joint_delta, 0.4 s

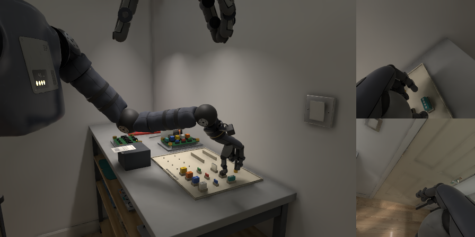R joints 118 73 -77 131 91 -95 58, 400 -271 453, 0 0 -100, 100 0 0, 96, tips 15 -12 123, 21 106 124, 4 106 125, -13 107 122, -28 104 102. L joints 34 20 -36 85 5 -80 54, 627 203 62, 0 0 -100, -92 -39 1, 25, tips 15 -19 125, 15 -75 125, 6 -43 75, -10 -40 66, -21 -39 60. Torso joints 820. Base. Camera 390 -574 414, 6 97 -21, 100 -6 0

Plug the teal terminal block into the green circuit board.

L494500500494497513504500t500500500i500501500m499500500r500500500l500500500 B500500500
